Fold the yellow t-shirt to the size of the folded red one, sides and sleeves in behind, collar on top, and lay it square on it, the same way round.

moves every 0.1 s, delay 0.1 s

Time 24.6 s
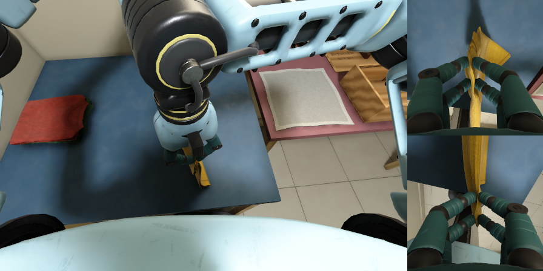C562 R494576285499600500593501536000t519495631i519511631m481510628r481494628e567531306 L462576370500600500593499536000t518502630i519485631m481488630r481505630e423534305 E500562

R530476499500486499500 L490475480500486500500
R530476499500486499500e529494492 L490476478500486500500
R530477499500486499500e530488488 L490476477500485500500
R529478500500485499500e530488487 L490477475499485500500e482487488
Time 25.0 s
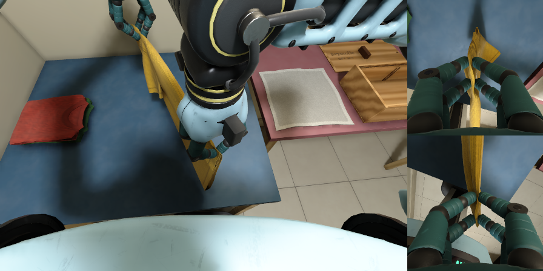C562 R504569285500600500587500550000t519495631i519511631m481510628r481494628e575529304 L459569364500600501587499549000t518502630i519485631m481488630r481505630e417530302 E500562

R529479500500485499500e530487485 L490478473499485500500
R528479500500485500500e529489484 L490479472499485500500
R528480500500485500500e527493485 L491480470499485500500
R527482500500485500500e525497486 L492481469499485500500
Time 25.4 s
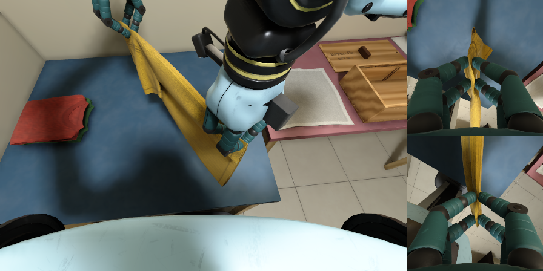C562 R512562286499600501578500563000t519495631i519511631m481510628r481494628e584525299 L455562356500600501578499563000t518502630i519485631m481488630r481505630e411527298 E500562

R526483500500485499500e524496486 L492482468499485500500
R525484500500485499500e523494484 L492483467499485500500
R524484500499485499500e521495484 L493484466500485500500
R522485500500485499500e521495483 L494486464500485500500e482489481
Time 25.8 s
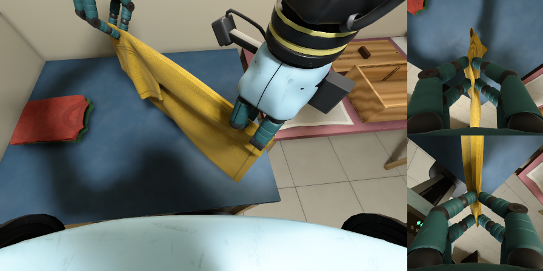C562 R520557286500600501567500574000t519495631i519511631m481510628r481494628e592524295 L453557347500600500567500574000t518502630i519485631m481488630r481505630e404524293 E500562

R522487501500486500500e520495483 L494487463499485500500e483489480
R521488501500486500500e518498485 L495488463499485500500
R520489501500486500500e516502488 L495489463499486500500
R518490501500486499500e514500488 L496490463499486500500
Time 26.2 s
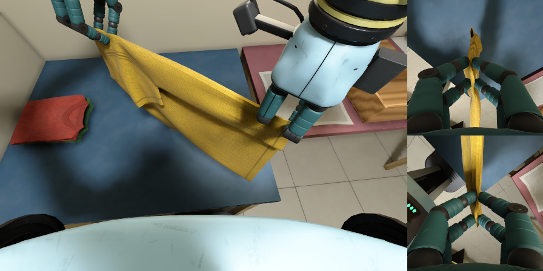C562 R527553287499600500555500584000t520495631i519511631m481510628r481494628e599522289 L451553336500600501554499584000t518502630i519485631m481488630r481505630e398522287 E500562

R517491501500486499500e514498486 L497491462499486500500
R516492500500486499500e513498487 L497492462499486500500
R515493500500486500500 L498493462499486500500t501471477
R514494500500487500500 L499494462499487500500
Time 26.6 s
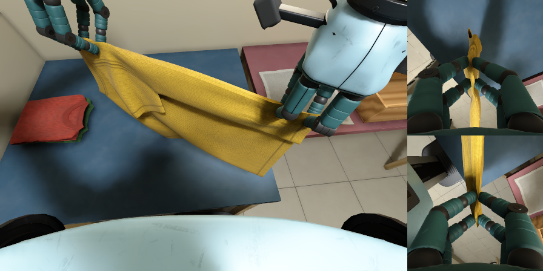C562 R532550287500600500541500591000t520495631i519511631m481510628r481494628e603522285 L450550325500600501541499591000t518502630i519485631m481488630r481505630e393521281 E500562

R513495500500487499500e509502492 L499495463499487500500
R512496500500488499500e508500491 L499495464499488500500
R510497500500488499500e508499491 L500496465499488500500r500461464
R509497500500489500500e507500492 L500496465499489500500
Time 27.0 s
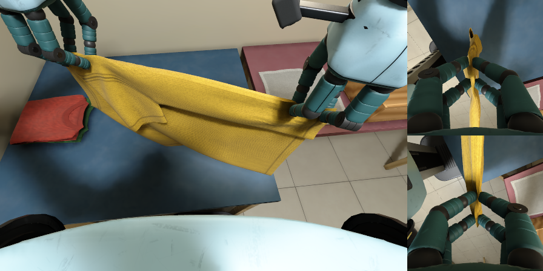C562 R536549288500600500528500596000t520495631i519511631m481510628r481494628e606523282 L449549314500600501528499596000t518502630i519485631m481488630r481505630e389521276 E500562

R508498500500489500500 L501497466499489500500
R508498500500490500500 L501498467499490500500
R507499499501490500500 L502499469499490500500
R506499499501490500500 L502499470500490500500
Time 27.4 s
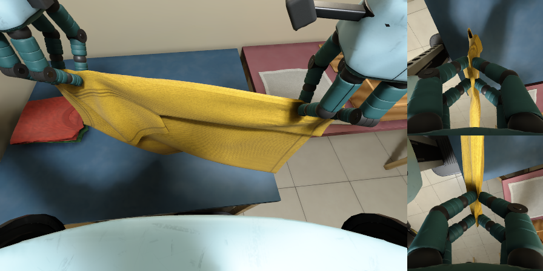C562 R539548288500600500517500599000t520495631i519511631m481510628r481494628e608523280 L449548304500600500517500599000t518502630i519485631m481488630r481505630e386521272 E500562

R505500499500491500500 L502499471500491500500
R504499499500491500500 L502500473500492500500
R504500499500492500500 L502500475499492500500
R504500499500493500500 L502500476499492499500
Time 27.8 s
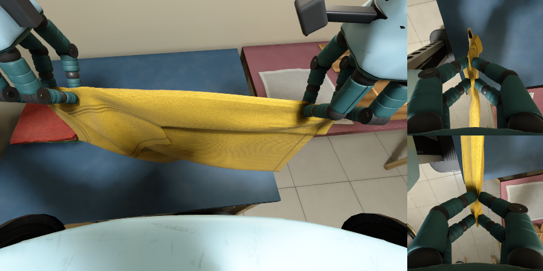C562 R540548288500600500507500600000t520495631i519511631m481510628r481494628e609524280 L450548295500600501508499600000t518502630i519485631m481488630r481505630e384521269 E500562

R503501499500494500500e503500496 L502500478499493500500
R502500499500495500500 L502500484
hold
hold
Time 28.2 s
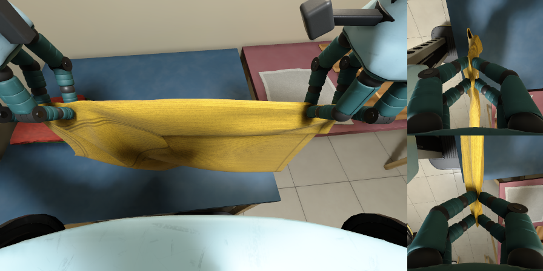C562 R541548288500600500501500600000t520495631i519511631m481510628r481494628e610525279 L450548289500600500501500600000t518502630i519485631m481488630r481505630e383521266 E500562

hold
hold
hold
hold
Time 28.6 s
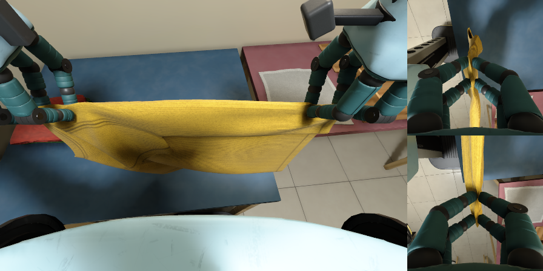C562 R541548288500600500500500600000t520495631i519511631m481510628r481494628e610525279 L450548289500600500501500600000t518502630i519485631m481488630r481505630e383521266 E500562

hold
hold
hold
hold
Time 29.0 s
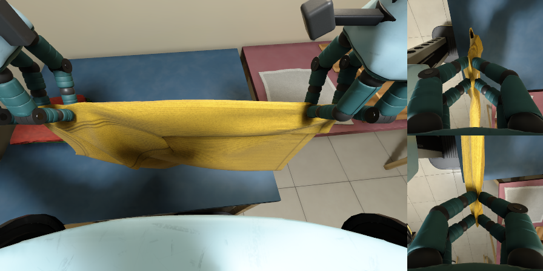C562 R541548288500600500500500600000t520495631i519511631m481510628r481494628e610525279 L450548289500600500501500600000t518502630i519485631m481488630r481505630e383521266 E500562

hold
hold
hold
hold
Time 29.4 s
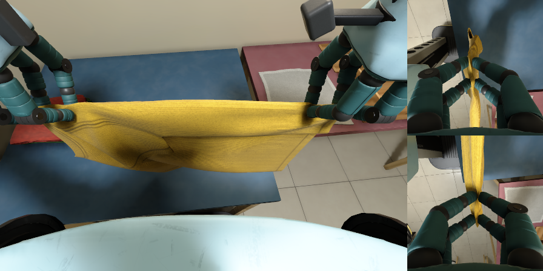C562 R541548288500600500500500600000t520495631i519511631m481510628r481494628e610525279 L450548289500600500501500600000t518502630i519485631m481488630r481505630e383521266 E500562

hold
B501503505
B502512518
R498499499 B503522532
R494499499 L494501499500499499500 B503525537
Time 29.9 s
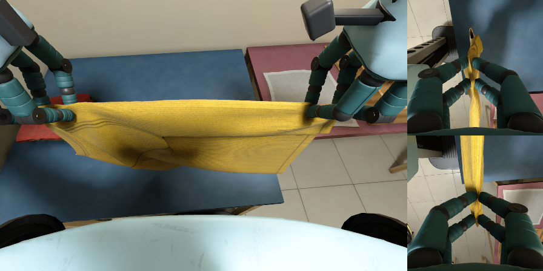C562 R539548289499600500499500600000t520495631i519511631m481510628r481494628e608525279 L449548288499600500499500600000t518502630i519485631m481488630r481505630e382521267 E500562

L493501499 B502518527
hold
Rt498531477
hold
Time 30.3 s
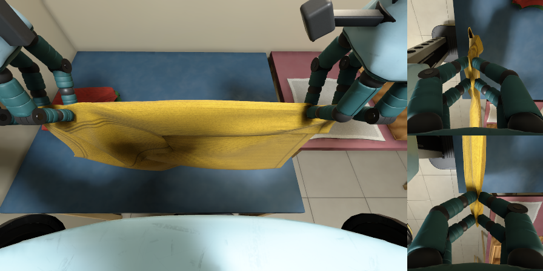C562 R540547286501600500499500600000t520495631i519511631m481510628r481494628e612523277 L449548286501600500499500600000t518502630i519485631m481488630r481505630e385520262 E500562

hold
hold
hold
hold
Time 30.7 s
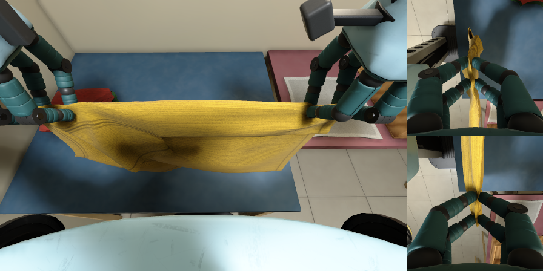C562 R539548288500600500499500600000t520495631i519511631m481510628r481494628e608524279 L448548287500600500499500600000t518502630i519485631m481488630r481505630e381520264 E500562

hold
hold
hold
hold
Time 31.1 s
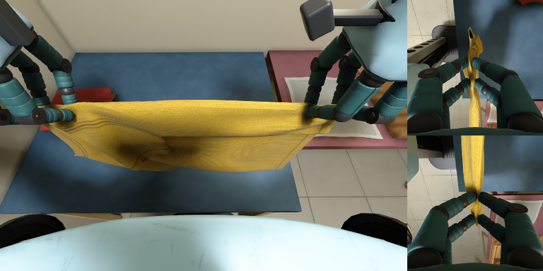C562 R540548288500600500499500600000t520495631i519511631m481510628r481494628e609524279 L449548287500600500499500600000t518502630i519485631m481488630r481505630e382520264 E500562

hold
hold
hold
hold
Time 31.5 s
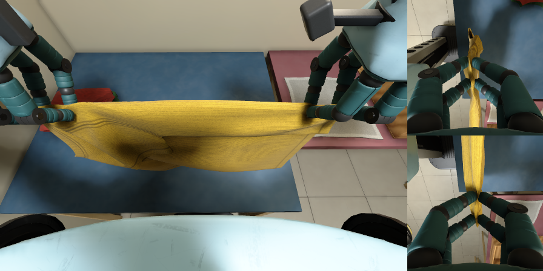C562 R540548288500600500499500600000t520495631i519511631m481510628r481494628e609524279 L449548287500600500499500600000t518502630i519485631m481488630r481505630e382520264 E500562

hold
hold
hold
hold
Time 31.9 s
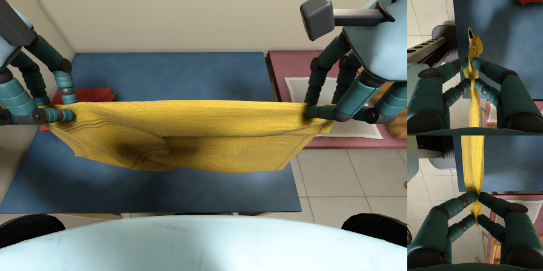C562 R540548288500600500499500600000t520495631i519511631m481510628r481494628e609524279 L449548287500600500499500600000t518502630i519485631m481488630r481505630e382520264 E500562

hold
hold
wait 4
R500503503 L500503503
R500506507 L500506507
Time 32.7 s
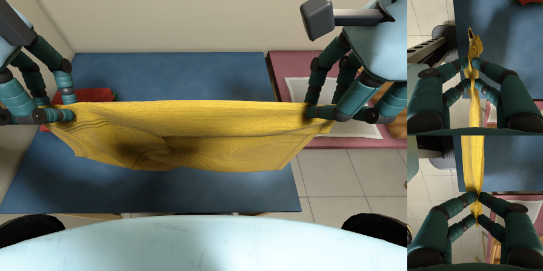C562 R540548288500600500499500600000t520495631i519511631m481510628r481494628e609524279 L449548287500600500499500600000t518502630i519485631m481488630r481505630e382520264 E500562

R500510512 L500510512
R500512514 L500512514
R500513516 L500513516
R500514517 L500514517
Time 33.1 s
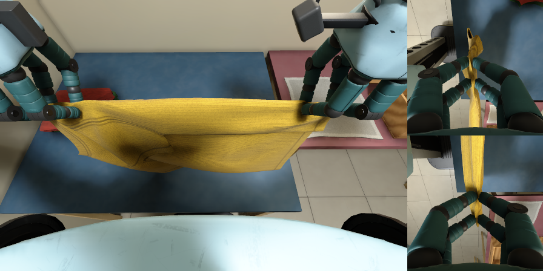C562 R540550291500600500499500600000t520495631i519511631m481510628r481494628e609526280 L449550290500600499499501600000t518502630i519485631m481488630r481505630e382521266 E500562

R500515518 L500515518
R501516519 L500516519
R501517520 L500517520
R500518521 L500518521
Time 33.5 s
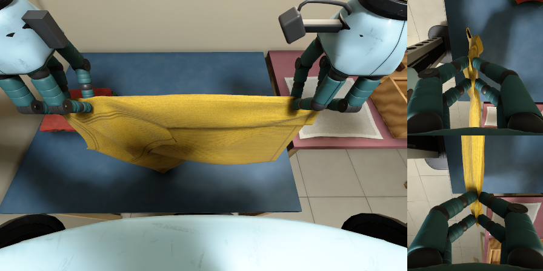C562 R540555297500600499499501600000t520495631i519511631m481510628r481494628e609528281 L449555296500600499499501600000t518502630i519485631m481488630r481505630e382523268 E500562

R500519522 L500519522
R500520523 L500520523
R500521524 L500521524
R500522525e498508505 L500522525
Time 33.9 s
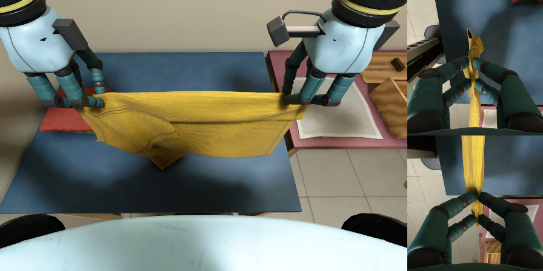C562 R540561304500600500499500600000t520495631i519511631m481510628r481494628e608532283 L449561303500600499499501600000t518502630i519485631m481488630r481505630e383525270 E500562

R500522526 L500523526
R501523526 L499523526e505504510
R501524527 L500524526
R500525527 L499524527
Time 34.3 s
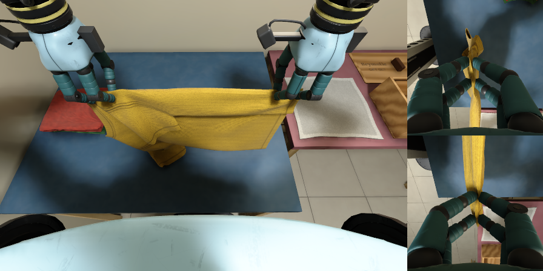C562 R539568312500600499499501600000t520495631i519511631m481510628r481494628e607534285 L449568311500600499499501600000t518502630i519485631m481488630r481505630e384527274 E500562

R500525527 L500525528
R500525528 L500526528
R500526528 L500527528
R500527529 L500527528
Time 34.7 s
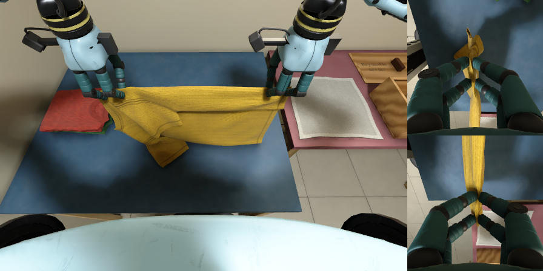C562 R539575320500600499499501600000t520495631i519511631m481510628r481494628e606538287 L449575319500600499499501600000t518502630i519485631m481488630r481505630e386529278 E500562

R500527529 L500527529
R500527529 L500527529
R500527529 L500527528
R500528528 L500527528
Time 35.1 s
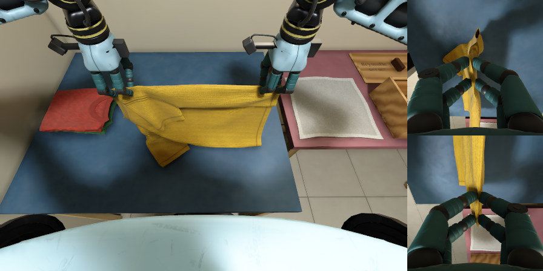C562 R539583329500600499499501600000t520495631i519511631m481510628r481494628e603541290 L449583328500600499499501600000t518502630i519485631m481488630r481505630e389531282 E500562

R500528528 L499528528
R500528527 L500528528
R500527527 L500528528e514507515
R500528527 L500527527
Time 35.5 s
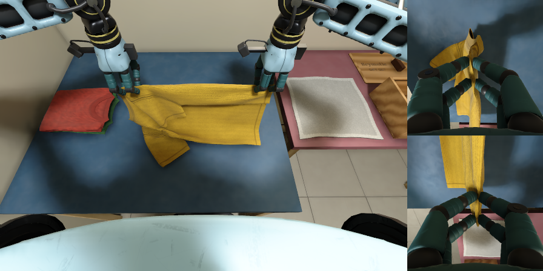C562 R539592338500600499499501600000t520495631i519511631m481510628r481494628e600544293 L449592337500600499499501600000t518502630i519485631m481488630r481505630e392534287 E500562

R500527527 L500527526
R500527526 L500527526
R500526525 L500527525
R500526524 L500526525
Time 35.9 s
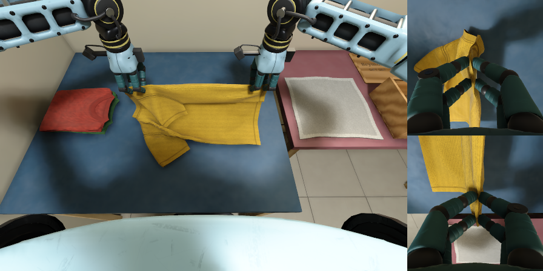C562 R539601347500600499499501600000t520495631i519511631m481510628r481494628e596548296 L449601346500600499499501600000t518502630i519485631m481488630r481505630e397537291 E500562

R500525524 L500525524
R500525523 L500524523
R500524522 L500524522
R500524521 L500524521
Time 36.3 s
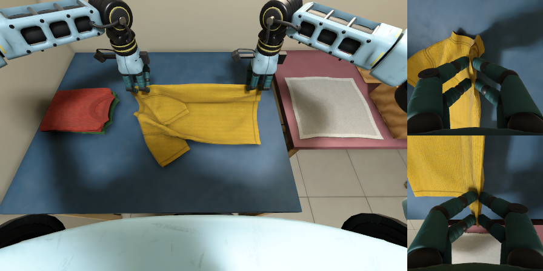C562 R539610356500600499499501600000t520495631i519511631m481510628r481494628e591551299 L449610355500600499499501600000t518502630i519485631m481488630r481505630e402541296 E500562

R500523520 L500523520
R501522520 L500522519
R500521518 L500521518
R500519517 L500519518
